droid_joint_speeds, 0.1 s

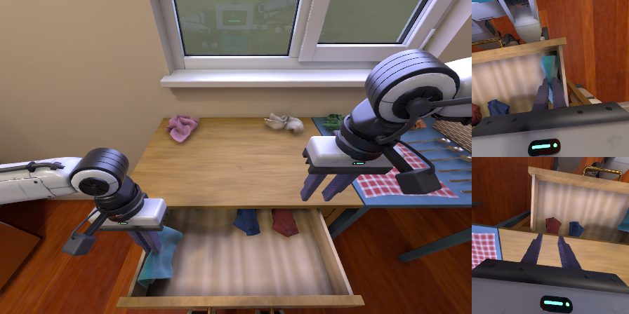R joints 121 51 -109 129 -76 81 -105, 359 -187 958, 9 0 -100, 0 100 0, 41. L joints 82 59 -94 134 87 -87 75, 284 211 833, -14 0 -99, 0 100 0, 9. Torso joints 318. Base. Head 0 45. Camera 151 0 1289, 71 0 -71, 0 -100 0

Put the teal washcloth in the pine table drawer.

[0.00, 0.00, 0.00, 0.00, 0.00, 0.00, 0.00, 0.68, -0.05, -0.27, -0.07, -0.06, -0.11, -0.05, 0.23, 0.96, 0.000, 0.000, 0.000, 0.00, 0.00, 0.00]
